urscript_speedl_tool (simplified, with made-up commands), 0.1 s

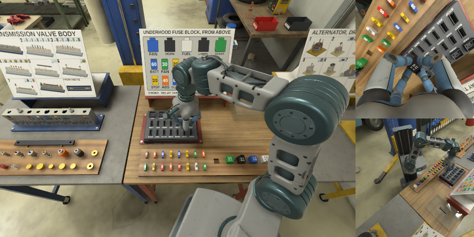R 30 545 369, 0 100 -1, -1 1 100, 22, tips 0 -21 156, 20 0 157, 0 20 157, -21 0 157. Base. Head 29 54. Camera 678, 0 81 58, 100 0 0

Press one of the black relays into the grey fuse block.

speedl(in_tool([0.172, 0.158, -0.007, 0.00, 0.00, 0.00]), a=5)
rq_move(243)
set_thumb([0.000, 0.000, 0.000])
set_index([0.000, 0.000, 0.000])
set_middle([0.000, 0.000, 0.000])
set_ring([0.000, 0.000, 0.000])
set_base([0.000, 0.000, 0.00])
set_head([0.00, 0.00])
